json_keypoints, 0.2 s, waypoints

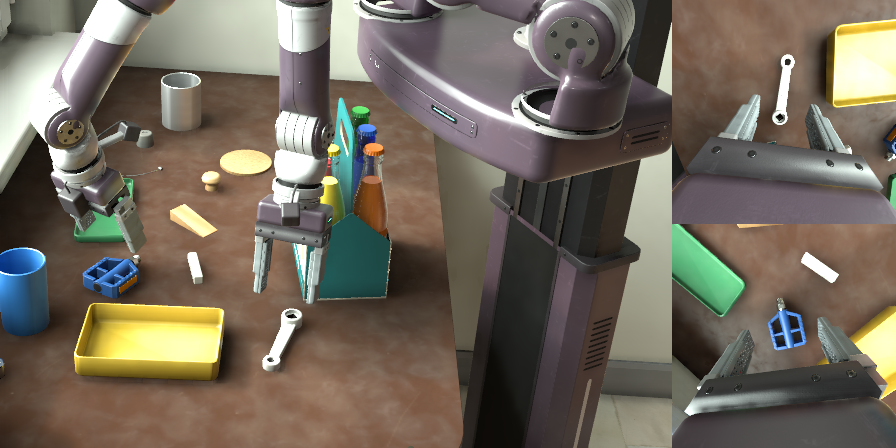R 481 -266 92, -32 -15 -94, -46 89 1, 90. L 308 -36 86, 18 18 -97, 71 -70 0, 65. Base. Camera 904 1074 951, -44 -73 -52, -87 49 6
{"right": {"points": [519.3, -247.8, 204.5, 506.6, -314.7, 91.4, 455.6, -217.2, 93.0]}, "left": {"points": [287.5, -57.4, 202.0, 338.7, -65.5, 85.7, 278.3, -5.6, 86.0]}, "base": [0.0, 0.0, 0.000]}

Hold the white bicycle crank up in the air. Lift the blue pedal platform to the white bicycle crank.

{"right": {"points": [519.8, -246.4, 200.6, 511.4, -314.5, 87.8, 456.3, -219.3, 88.1]}, "left": {"points": [286.1, -62.5, 195.9, 337.7, -68.1, 79.6, 276.2, -9.4, 80.6]}}
